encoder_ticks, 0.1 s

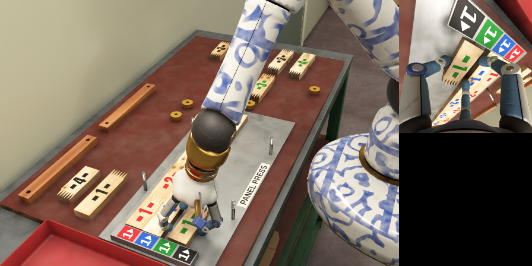R joints -23 34 24 118 -56 29 91, 422 273 46, 27 0 -96, 96 0 27, 61, tips 0 -40 147, 31 19 146, -32 19 146. Torso joints 562. Base. Camera 89 835 722, 38 -72 -58, -90 -44 -3
1788,2436,2323,3393,1415,2384,3088,61,0,-40,147,31,19,146,-32,19,146,562,0,0,2048

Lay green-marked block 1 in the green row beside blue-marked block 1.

1756,2437,2290,3384,1373,2373,3131,61,0,-39,147,33,20,146,-33,19,146,562,0,0,2048
